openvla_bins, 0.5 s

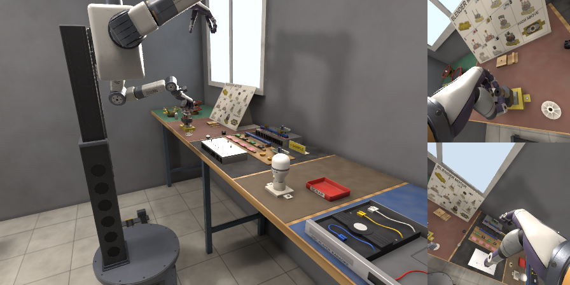R -59 -552 1239, 3 95 32, 91 -15 38, 96, tips 15 -12 123, 21 106 124, 4 106 125, -13 107 122, -28 104 102. L -165 -184 1602, 2 95 33, -68 25 -69, 11, tips 19 -29 106, 18 -65 108, 6 -44 70, -10 -41 62, -21 -41 55. Camera 1237, -3 -95 -31

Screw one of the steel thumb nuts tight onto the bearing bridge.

128 128 128 128 128 128 255 128 128 128 128 128 128 128 128 128 128 128 128 128 128 128 128 128 128 128 128 128 0 125 122 126 130 135 126 128 128 128 128 128 128 128 128 128
